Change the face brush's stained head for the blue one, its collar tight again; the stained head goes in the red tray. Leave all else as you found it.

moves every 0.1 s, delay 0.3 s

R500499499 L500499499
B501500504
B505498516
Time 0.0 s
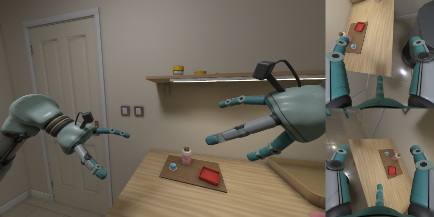C508 R541520317450554567580501559142t500418647i571541647m429541647e619537284 L459547334575565511522491403142t500582647i571459647m429459647e380565306 E508508

B510497532
L501499500 B516495547
B520495559
B523494569
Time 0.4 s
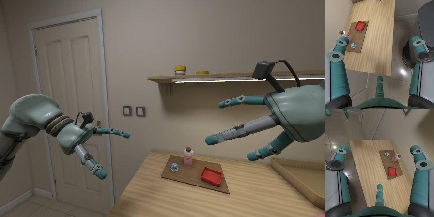C508 R540520317450554567580501559142t500418647i571541647m429541647e620537283 L459547334575565511522491403142t500582647i571459647m429459647e381566308 E508508

B525494576
B525493577
B524493575
B522494568
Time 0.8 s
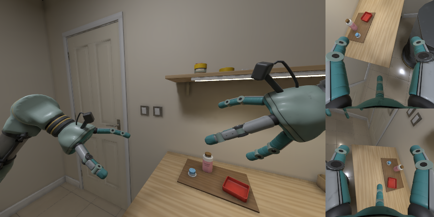C508 R540520317450554567580501559142t500418647i571541647m429541647e620537280 L459547334575565511522491403142t500582647i571459647m429459647e382566308 E508508

R501498497 B519495559
B515496546
B510497531
B505499514
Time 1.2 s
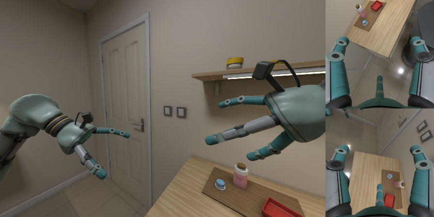C508 R540520317450554567580501559142t500418647i571541647m429541647e619536281 L459547334575565511522491403142t500582647i571459647m429459647e381565307 E508508

hold
hold
hold
hold
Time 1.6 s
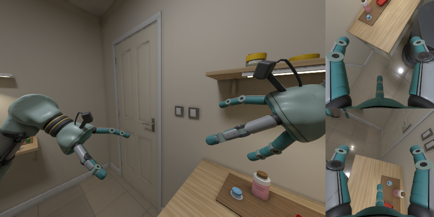C508 R541520316450554567580501559142t500418647i571541647m429541647e619536284 L459547333575565511522491403142t500582647i571459647m429459647e380565305 E508508

hold
E494503
E472514
E439531
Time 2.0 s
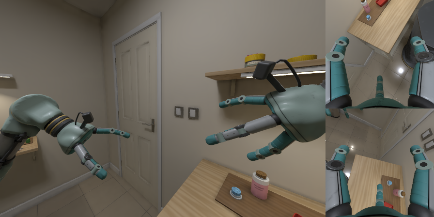C508 R541520317450554567580501559142t500418647i571541647m429541647e619536284 L459547334575565511522491403142t500582647i571459647m429459647e380565306 E508508

E404548
E379561
E368567
E374564
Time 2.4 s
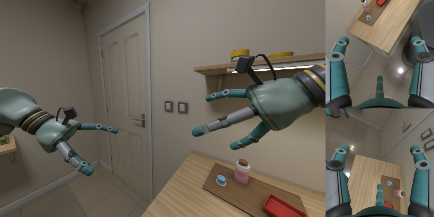C512 R529518321441554560572501569142t500418647i571541647m429541647e611535300 L446545328573565521534491406142t500582647i571459647m429459647e372564290 E500511

E397552
E433533
hold
hold
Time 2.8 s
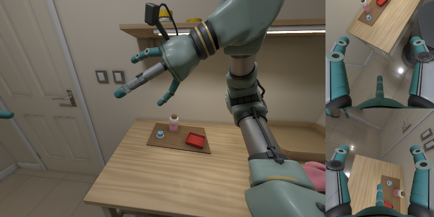C527 R480514325419554523528501596142t500418647i571541647m429541647e562530347 L405541289553565554576491436142t500582647i571459647m429459647e359559220 E471526

hold
hold
hold
hold
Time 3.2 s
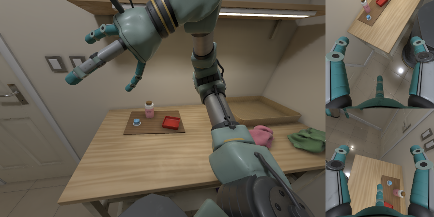C531 R465512321417554509512501599142t500418647i571541647m429541647e542529356 L397539273544565562586491449142t500582647i571459647m429459647e363558197 E461531

Lt500496500i497501500m503501500
Lt500494502
Lt500472507i497502500m503502500
Lt500471507i496503500m504503500
Lt500470505i496503500m504503500
Lt500466498i495503500m505503500
Lt500465494i495503500m505503500
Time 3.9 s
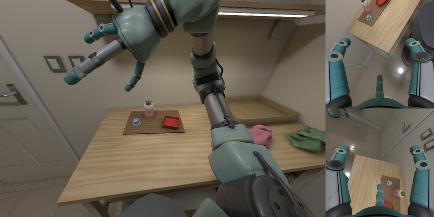C531 R465512321417554509511501599142t500418647i571541647m429541647e542529357 L396539272543565563586491450138t500573649i568460647m432460647e363558196 E461531

Lt500465490i494503500m506503500
Lt500467484
Lt500470480
Lt500473477
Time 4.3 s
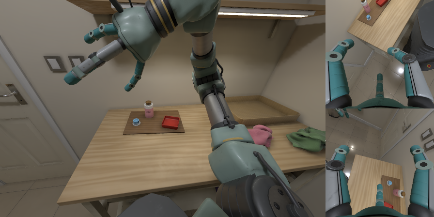C531 R465512321417554509511501599142t500418647i571541647m429541647e542529357 L396539272543565563586491450094t500524650i561465647m439465647e363558196 E461531

Lt500478475
Lt500482479
Lt500487484
hold
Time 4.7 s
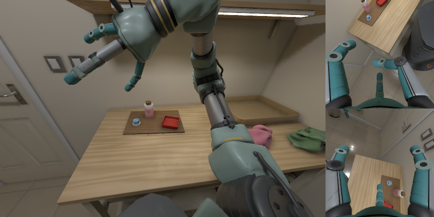C531 R465512321417554509511501599142t500418647i571541647m429541647e542529357 L396539272543565563586491450082t500487627i558466647m442466647e363558196 E461531

Lt500498493
L502498499t500500494
L503497498t500501497
Lt500501497
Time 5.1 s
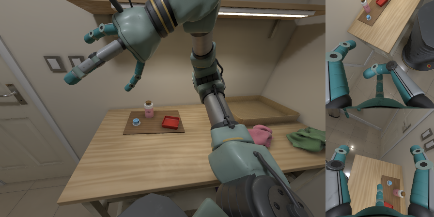C531 R465512321417554509511501599142t500418647i571541647m429541647e542529357 L396539272543565563586491450093t500471608i558466647m442466647e363558196 E461531

L502498499t500501497
Lt500501496
hold
Lt500500499
R502502506494505499500t500508500i493496500m507496500 L506502507502502502500
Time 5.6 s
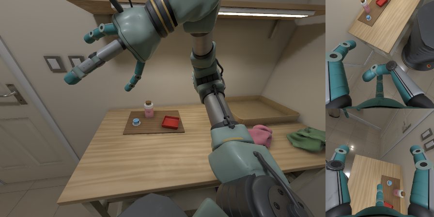C531 R465512321416554509511501599142t500418647i571541647m429541647e542529357 L397539272543565563586491450092t500472600i558466647m442466647e363558196 E461531

R504509517483514497500t500512500i490494500m510494500 L516508520506505506500
R505516529472524495500t500511500i490494500m510494500 L527515536510509510500t500500501
R506521537465530495500t500509499i491495499m509495499 L538521551513513514500
R507523541463534495500t500506500i491495500m509495500 L543524561516515516500t500500502
R507523541464536495500t500505500i491495500m509495500 L547526565517516518500e507522558
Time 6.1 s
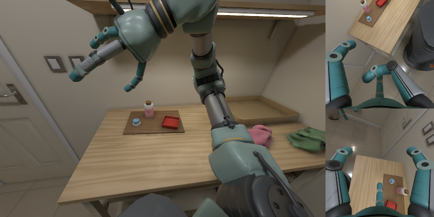C531 R465514324418557510519511598129t500427647i563536647m437536647e542530357 L399540276543564564585496447092t500472599i558466647m442466647e363558198 E461531

R507523540465537495500t500505500i490494500m510494500 L548527565518516519500t500500498e511524560
R506523539467538496500t500507500i490494500m510494500 L548527565518516520500
R505523539468539496500t500508500i490494500m510494500 L548527565519515520500
R505523540469541497500t500508500i496498500m504498500e501512503 L547527565518515520500
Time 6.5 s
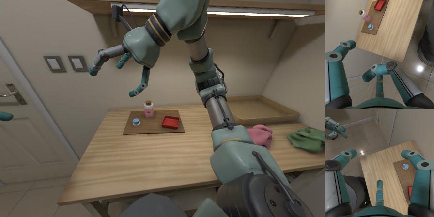C531 R467522337427566514554545571108t500435647i553530647m447530647e546534358 L413549295543561567573521435092t500472601i558466647m442466647e364564213 E461531

R505522540470542497500t500508500i496498500m504498500e499512503 L547527565518515520500
R505523540472543498500t500508500i497498500m503498500e501509502 L547527565518514520500
R505523539473543498500t500508500e505503500 L546527566518514521500
R505523539475544499500i488493498m512493498e507499499 L546528565518513521500t500500501
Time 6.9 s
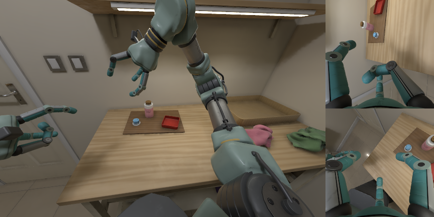C531 R469530351437576518578560520088t500444647i543525647m457525647e548538358 L429558318542556572553549431092t500472598i558466647m442466647e370570233 E461531

R505522539476545499500t500502500i499499500m501499500e505498499 L546527566518513522500e531503545
R505522539478546500500t500508499i491495499m509495499e502498499 L546528565518512522500t500500502e528489540
R505522539479547500500t500501500i504503501m496503501e500497499 L546527566518511522500e527473539
R504522539481548501500e497497500 L544528565517511523500t500500502e529466540
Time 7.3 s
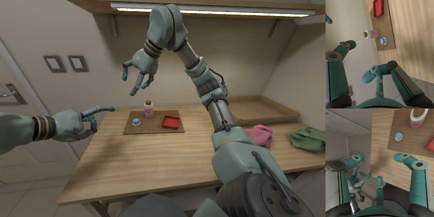C531 R471539365449583521574556462072t500453647i537521646m463521646e549540358 L444567340541551576527573437092t500472599i558466647m442466647e379575250 E461531

R504523539483548501500e495496500 L541532562516510521500e534470541
R504523540484549501500e492496500 L536537557514509519500t500500498e538479538
R505523539486549502500e490497500 L527541547510506513500t500501497e537497530
R504522539487550502500e487496500 L517539534506503508500e530511522
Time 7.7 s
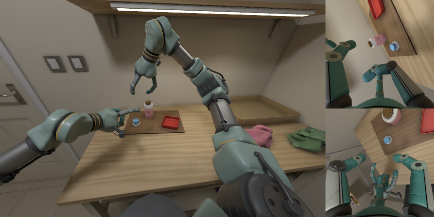C531 R473547378461589525540540418073t500455647i538522647m462522647e550539358 L460577362540546579498587451092t500472601i558466647m442466647e389569264 E461531

R504523538489550502500e484498501 L508531521e520516514
R504524537491550502500e481499501
R504528536494544502500e482506502 L500506503
R505534536496533502500e484513504
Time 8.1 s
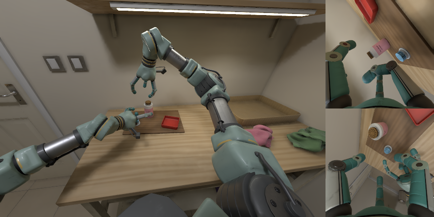C532 R475555392474593527487525404075t500454647i539523647m461523647e547537358 L470590377540543581482590461092t500473598i558466647m442466647e400565274 E461531

R505537533498520502500e491516504 Lt500499501
R504537529499510501500
R503529520
Lt500499502
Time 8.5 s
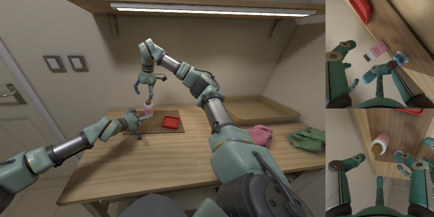C531 R477565405486595529444517419075t500454647i539523647m461523647e543538358 L470593379539542582481591462091t500473598i558466647m442466647e403568276 E461531

R500505502
hold
Lt500501498
Lt500501497
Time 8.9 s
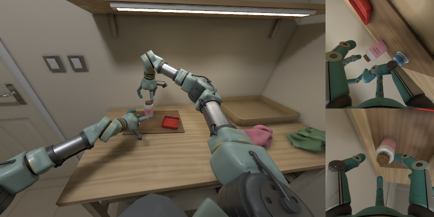C532 R478575412487595529439516422075t500454647i539523647m461523647e541543359 L470593379539543582481590462092t500472600i558466647m442466647e403568275 E461531

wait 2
L500498497
R500497497 L499498497
R500496497 Lt500500501
hold
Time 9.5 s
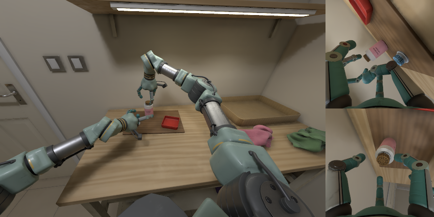C532 R478575412487595529439516422075t500454647i539523647m461523647e542543359 L470593379539543582481590462092t500473598i558466647m442466647e403568276 E461531

Lt500500501
Lt500500502
hold
R500499498 Lt500499502
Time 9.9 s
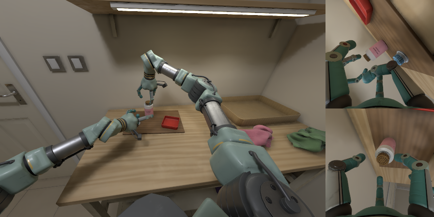C532 R478575412487595529439516422075t500454647i539523647m461523647e542543359 L470593379539543582481590462092t500473599i558466647m442466647e403568275 E461531

R499505498
R498515498 Lt500500498
R498524498 Lt500501497
R498529498
R498529498
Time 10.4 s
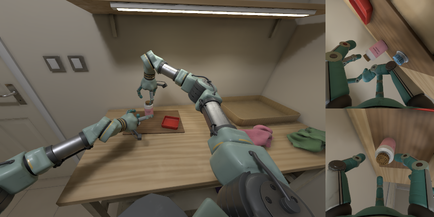C532 R478576412487595529439516422075t500454647i539523647m461523647e542543359 L470593379539543582481590462092t500472601i558466647m442466647e403568275 E461531

R498527497500499500500
R499519498
hold
Lt500500501
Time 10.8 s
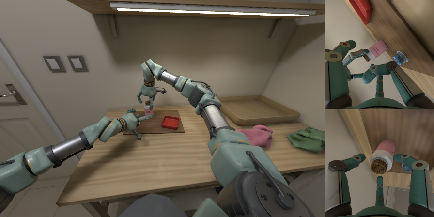C532 R477585411487595529439516422075t500454647i539523647m461523647e543549360 L470593379539543582481590462092t500473598i558466647m442466647e403568275 E461531

hold
R500498498 Lt500499502
hold
Rt500506500i495497500m505497500 Lt500499502
Rt500512500i490494500m510494500
Rt500512500i490494500m510494500 Lt500501498
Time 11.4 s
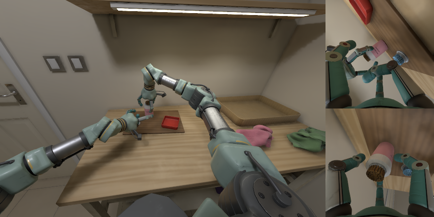C532 R477589411487595529440516422075t500454647i539523647m461523647e543552360 L470593379539543582481590462092t500472600i558466647m442466647e403568275 E461531

Rt500503499i496497499m504497499 Lt500501497
Rt500504499i493496498m506496498
Rt500508497i489493496m510494496
R500496498
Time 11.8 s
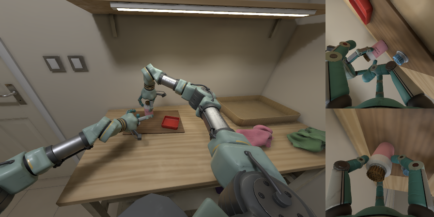C532 R477589411487595529440516422059t500463647i532519647m468519647e543552360 L470593379539543582481590462092t500472601i558466647m442466647e403568275 E461531

R500489498499500499500t500510498i489493497m511494497
R500483496498500499500
R502482487498500499500 Lt500500501
R504487478498500499500i488492497
R506493471 Lt500500502
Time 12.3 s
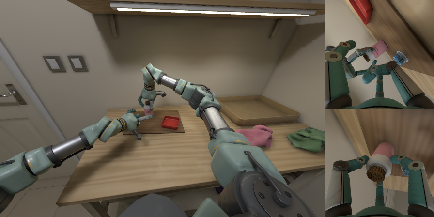C532 R477589411487595529440516422056t500464646i531518646m470518646e543552360 L470593379539543582481590462092t500473598i558466647m442466647e403568275 E461531

R506497471 Lt500499502
R504499479
hold
R500498495 Lt500501498
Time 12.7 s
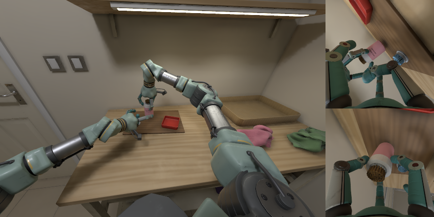C532 R478585406488596527440515421055t500465647i531518647m470518646e545549360 L470593379539543582481590462092t500473599i558466647m442466647e403568275 E461531

Lt500501497
hold
hold
R501502499
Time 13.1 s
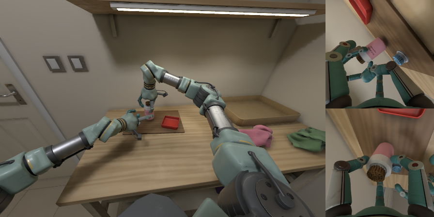C532 R479585401488596526440514421055t500464647i531518647m470518646e548550359 L470593379539543582481590462092t500472600i558466647m442466647e403568275 E461531

R501507499
R501510499 Lt500500501
R501510498
hold
R500502498 Lt500500502
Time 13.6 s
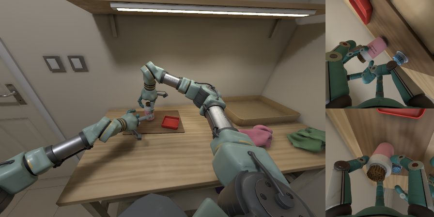C532 R479587401488596526440514421055t500464647i531518647m470518646e548550360 L470593379539543582481590462092t500473598i558466647m442466647e403568275 E461531

Ri488492496m509493498 Lt500499502
Lt500499502
hold
Lt500501498
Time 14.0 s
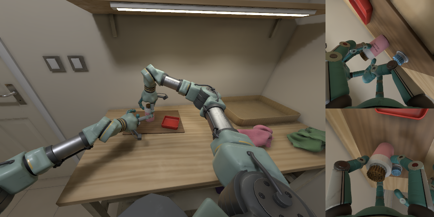C532 R479589401488596526440514421055t500464647i531518647m470518646e548552360 L470593379539543582481590462092t500473600i558466647m442466647e403568275 E461531

R500499498t500505499i494496498m505497499 Lt500501497
Rt500501500i500500501m501500500
Rt500498500i501501500m499501500
Rt500497500i502501500m497501500
R500499499t500496500i503502500m496502500
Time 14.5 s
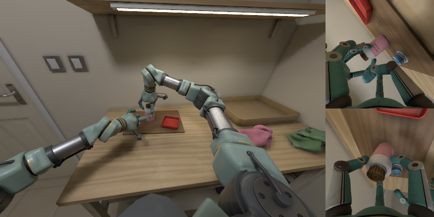C532 R479589401488596526440514421056t500464647i532518647m470518647e548552360 L470593379539543582481590462092t500473599i558466647m442466647e403568275 E461531

Rt500494500i506503500m494503500 Lt500500501
hold
Ri503502499 Lt500500501
Rm498501500 Lt500500502
Lt500499502
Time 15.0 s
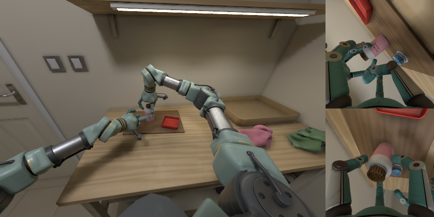C532 R479590401488596526440514421063t500461647i534520647m467520647e548552360 L470593379539543582481590462092t500473598i558466647m442466647e403568275 E461531

R500498499499500499500 L502503503500499500500
R500497499495500498500 L506511512500498500500
R499496500491500496500 L510519521500496500500t500501498
R499496500488500495500 L513525529500495500500t500501497
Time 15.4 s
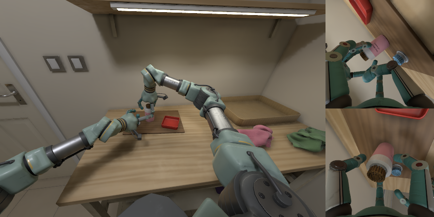C532 R479590401488596526440514421071t500457647i538522646m462522647e548552360 L470593379539543582481590462092t500472601i558466647m442466647e403568275 E461531

R498496500487500494500 L514523531501495500500
R499495500487500494500 L513519530501496500500e538506518
R499495500488500494500 L512512527e536497517
R499495499489500495500 L510508525e536490518
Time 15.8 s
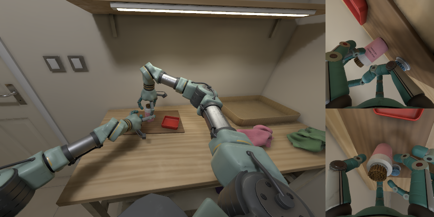C532 R479589402492598516441509420072t500456647i538522646m462522647e544550360 L473600386536543583483590461092t500473599i558466647m442466647e409572279 E461531

R499496499492500496500 L508504519t500500501e530491514
L505501511
hold
Lt500500502
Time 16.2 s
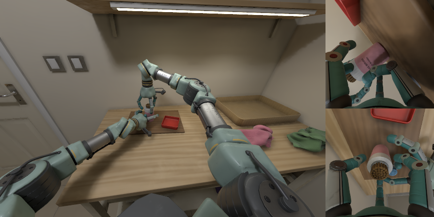C532 R479588401499600502441501419072t500456647i538522646m462522647e536545359 L477605396534542584484591461092t500473598i558466647m442466647e421572285 E461531

Lt500499502
hold
hold
Lt500502498
Lt500505502
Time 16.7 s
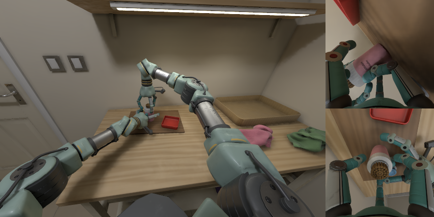C532 R478588402500600500441500419072t500456647i538522646m462522647e533544359 L478605399533542584484591461092t500472600i558466647m442466647e425571286 E461531

L500499496t500506503
Lt500501497
Lt500498496
hold
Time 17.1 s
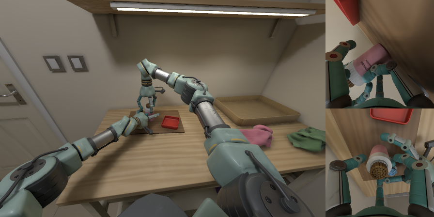C532 R478588402500600500441500419072t500456647i538522646m462522647e533544359 L478605398533542584484591461091t500474600i558466647m442466647e425571286 E461531

Lt500498499
Lt500499501
Lt500499501i492505500m508505500
Lt500499501i481511501m519511501
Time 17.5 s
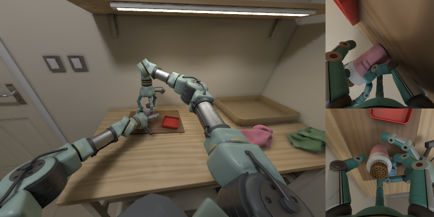C532 R478588402500600500441500419072t500456647i538522646m462522647e533544359 L478605398533542584484591461091t500474598i558466647m442466647e425571286 E461531

Lt500499501i484509502m516509502
Lt500499502i491506504m509506504
Li492505503m508505503
Lt500500498i490506502m510506502
Lt500501497i487507501m513507501
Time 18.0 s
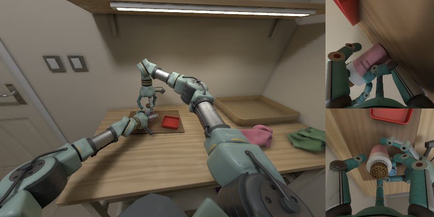C532 R478588402500600500441500419072t500456647i538522646m462522647e533544359 L478605398533542584484591461071t500473599i545474648m455474648e425571286 E461531

Li487507500m513507500
Li487507500m513507500
Li485508499m515508499
Li486507498m515507498
